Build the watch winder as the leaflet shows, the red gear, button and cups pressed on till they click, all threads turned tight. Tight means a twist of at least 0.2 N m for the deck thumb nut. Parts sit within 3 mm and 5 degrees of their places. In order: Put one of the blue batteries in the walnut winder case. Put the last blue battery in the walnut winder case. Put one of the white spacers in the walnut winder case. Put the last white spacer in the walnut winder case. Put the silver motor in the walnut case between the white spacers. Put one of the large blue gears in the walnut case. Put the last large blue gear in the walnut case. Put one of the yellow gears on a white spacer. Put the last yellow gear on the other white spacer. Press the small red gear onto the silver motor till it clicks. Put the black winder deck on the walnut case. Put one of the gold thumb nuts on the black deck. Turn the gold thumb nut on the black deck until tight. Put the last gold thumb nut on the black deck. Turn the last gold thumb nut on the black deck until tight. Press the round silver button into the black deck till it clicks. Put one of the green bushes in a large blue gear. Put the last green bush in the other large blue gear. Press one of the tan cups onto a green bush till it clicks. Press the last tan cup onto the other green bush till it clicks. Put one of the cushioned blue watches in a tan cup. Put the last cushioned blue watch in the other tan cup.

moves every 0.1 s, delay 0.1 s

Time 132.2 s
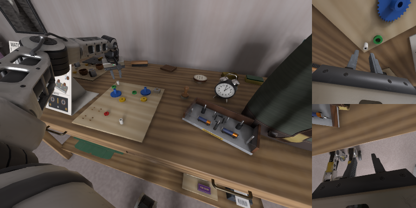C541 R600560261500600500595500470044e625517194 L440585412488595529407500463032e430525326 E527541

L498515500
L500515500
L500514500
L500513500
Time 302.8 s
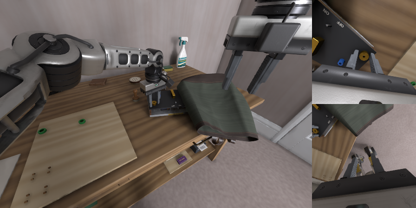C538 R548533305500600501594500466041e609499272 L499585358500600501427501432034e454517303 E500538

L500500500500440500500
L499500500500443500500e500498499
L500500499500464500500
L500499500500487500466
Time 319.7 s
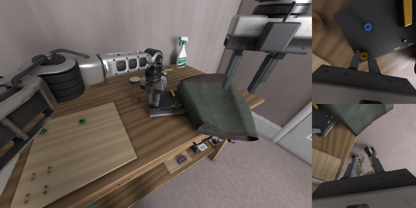C538 R548533305500600501594500466041e609499272 L499585358501600500588500452024e450526305 E500538

hold
hold
L501499500500495500500
L501499500500475500500
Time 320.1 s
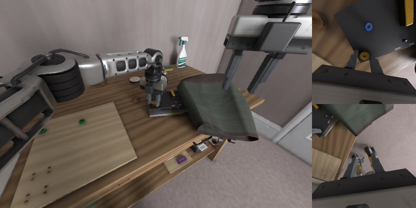C538 R548533305500600501594500466041e609499272 L499585358500600500588500453034e450526305 E500538

L501500500500453500500
L500500500500442500500
L500500500500439500500
L500500500500439500500
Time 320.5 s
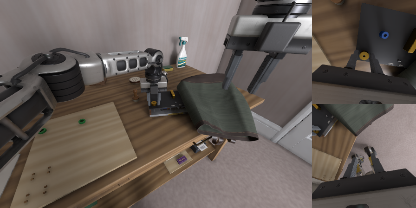C538 R548533305500600501594500466041e609499272 L499585358500600500598500520034e450526305 E500538

L500500500500440499500
L500500500500440499500
L499500500499439500500e503494499
L500500500499439500500
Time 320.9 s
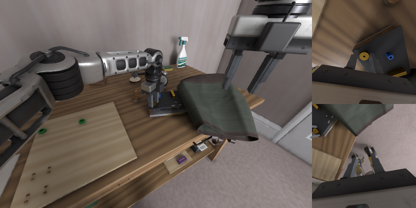C538 R548533305500600501594500466041e609499272 L499585358501600500546499589034e450525305 E500538

L501500501500439500500
L500501500500440500500
L500500500500440500500
L500499500500439500500
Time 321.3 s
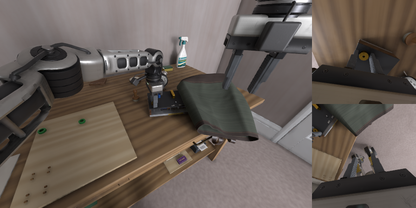C538 R548533305500600501594500466041e609499272 L499585358500600500459500591034e451523304 E500538

L500500500500439500500
L500500500500439500500
L500500500500440500500
L500500500500440500500
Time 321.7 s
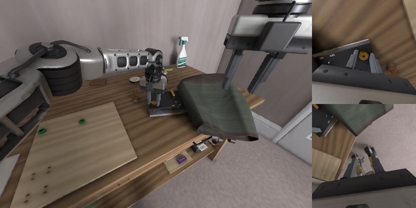C538 R548533305500600501594500466041e609499272 L499585358500600500403500525034e452521304 E500538

L500500500500439500500e503493498
L500500500500439500500
L500500500500440500500
L500500500499440500500
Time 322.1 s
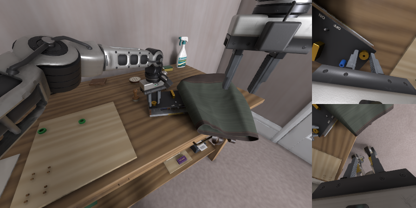C538 R548533305500600501594500466041e609499272 L499585358500600501420500440034e453519304 E500538

L500500500500439499500
L500500500500439500500
L500500500500443500500
L501500499499464500500
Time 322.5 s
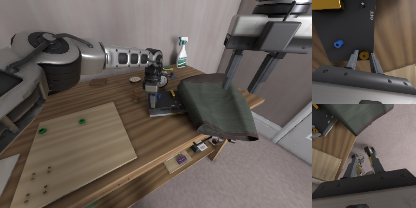C538 R548533305500600501594500466041e609499272 L499585358500600500497500400034e454517303 E500538

L500501500500487500466
L499501500
hold
hold
L499501500500504500500
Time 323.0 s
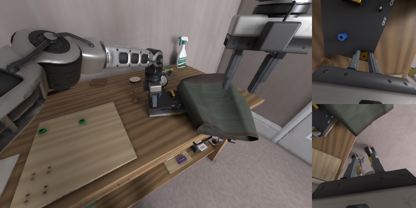C538 R548533305500600501594500466041e609499272 L499585358500600500518500402025e454517303 E500538

L499501500500524500500
L499501500500546500500
L499501500500557500500
L499501500500559500500
